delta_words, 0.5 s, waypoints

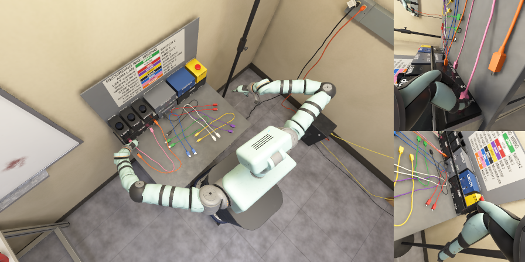R 332 1104 663, 8 97 25, -95 0 30, 61, tips 13 -11 103, 13 89 104, 5 37 63. L -337 1262 376, -40 82 41, -73 -2 -69, 7, tips 14 -25 104, 14 -52 106, 6 -38 52. Base. Camera 1304, 5 94 34, 100 -6 0

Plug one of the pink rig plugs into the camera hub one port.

R right 1 tipaway 0 open 1t500500500i500500500m500500500 L down 1 tipaway 1 ccw 1 open 7t500506500i500495500m500502507 B500500500
